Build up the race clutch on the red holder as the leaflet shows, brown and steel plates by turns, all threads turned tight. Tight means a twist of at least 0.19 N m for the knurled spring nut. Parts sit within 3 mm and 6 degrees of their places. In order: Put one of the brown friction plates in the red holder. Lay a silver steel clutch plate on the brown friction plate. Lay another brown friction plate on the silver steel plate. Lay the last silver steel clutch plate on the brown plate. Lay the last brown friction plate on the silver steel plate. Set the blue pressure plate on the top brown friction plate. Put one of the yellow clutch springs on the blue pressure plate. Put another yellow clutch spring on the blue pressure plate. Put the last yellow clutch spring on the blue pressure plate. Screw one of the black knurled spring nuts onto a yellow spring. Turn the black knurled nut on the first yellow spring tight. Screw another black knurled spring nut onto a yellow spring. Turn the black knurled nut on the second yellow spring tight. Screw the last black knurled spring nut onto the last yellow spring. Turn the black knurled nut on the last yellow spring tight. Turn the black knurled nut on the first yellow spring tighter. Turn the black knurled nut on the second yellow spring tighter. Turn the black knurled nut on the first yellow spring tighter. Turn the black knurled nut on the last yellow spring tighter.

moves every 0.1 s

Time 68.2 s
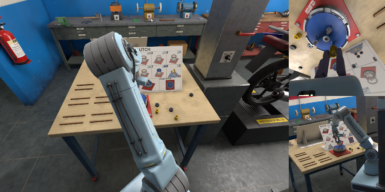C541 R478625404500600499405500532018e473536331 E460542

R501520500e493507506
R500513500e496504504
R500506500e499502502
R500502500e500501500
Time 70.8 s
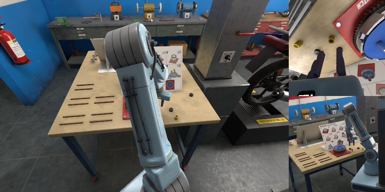C541 R509635387500600501405499532032e487530330 E460542

R502502495
hold
R500500500
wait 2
R499509498499499500500
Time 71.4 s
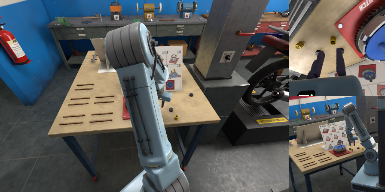C541 R509635386500600501405500532032e487530330 E460542

R498518497
R498522497
R499520498
R499516499
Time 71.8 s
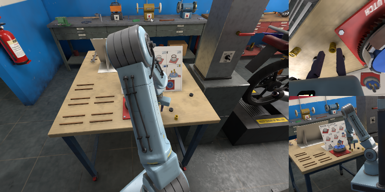C541 R509644385500600500405500532032e486533335 E460542

R500511500
R500505500
hold
hold
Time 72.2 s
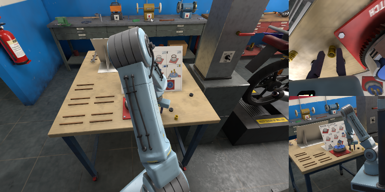C541 R509647385500600500405500531032e486535337 E460542

R500500499500500500480
hold
R500500500
hold
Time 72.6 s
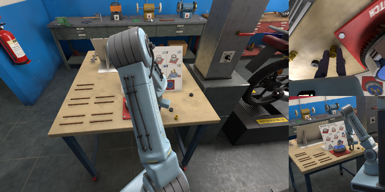C541 R509647385500600500405500531019e486535337 E460542

hold
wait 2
R500500500500500500490
hold
hold
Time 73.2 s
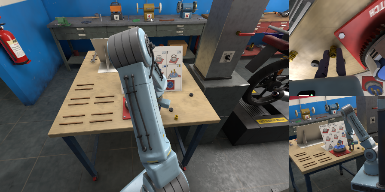C541 R509647385500600500405500531018e486535337 E460542

hold
hold
R500489500
R500477500
R499464500
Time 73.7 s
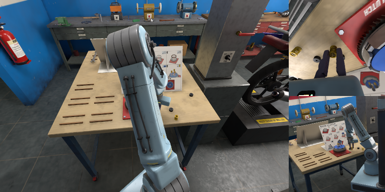C541 R508640385500600500405500532018e486532333 E460542

R495456502
R486454504500502500500
R477458506500503500500
R466468509499504500500
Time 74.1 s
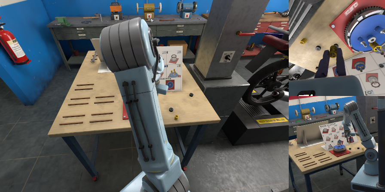C541 R501621387500600500406500535018e487526321 E460542

R458478511500505500500e482502492
R454489512500506500500
R455495511500506501500
R461498510500505501500
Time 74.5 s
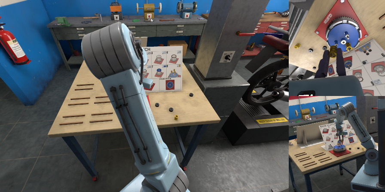C541 R482617391500600500410500543018e479528319 E460542

R469499508500504500500
R479500505
R487500504500501500500
R494500502
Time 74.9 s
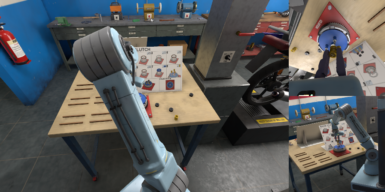C541 R474616393500600500411501546018e474530320 E460542

hold
R500500500
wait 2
R500510499
R499521498
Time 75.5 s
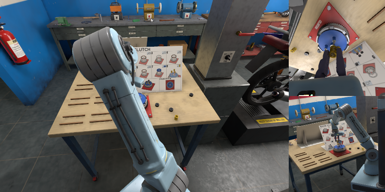C541 R473618393500600500411500545018e473531320 E460542

R499526499
R500525500
R500520500
R500514500
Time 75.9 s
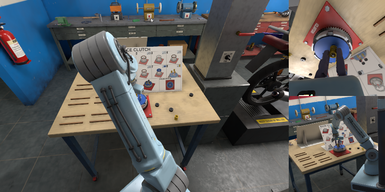C541 R473629393500600500411501546018e470534324 E460542

R500506500
hold
hold
R500500500500500500510
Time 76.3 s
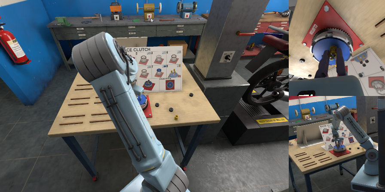C541 R473630393500600500411500545018e470535325 E460542

R500500500500500500509
hold
hold
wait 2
R500491500
